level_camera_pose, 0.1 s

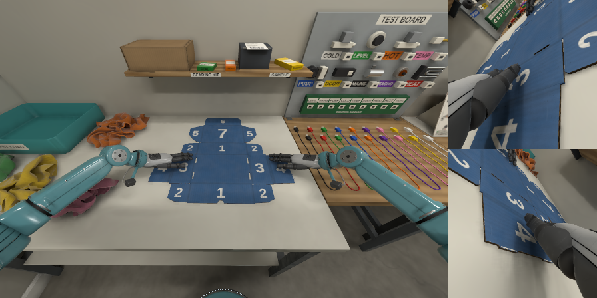R 285 515 390, -11 98 15, -80 -17 57, 29, tips 55 104 74, 27 143 98, 7 153 102. L -228 517 395, 10 99 14, -82 16 -55, 32, tips 56 -104 74, 27 -145 93, 5 -156 98. Base. Head 0 44. Camera 1287, 0 69 72, 100 0 0
R571629347489598515420483557029t500500500i500500500m500500500 L443629349510599514418516445032t500500500i500500500m500500500 B500500500 E500500

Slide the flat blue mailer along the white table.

R575631351494599512424487564014i499498500m493485513 L447631352507599511420512442017i499501503m498510511
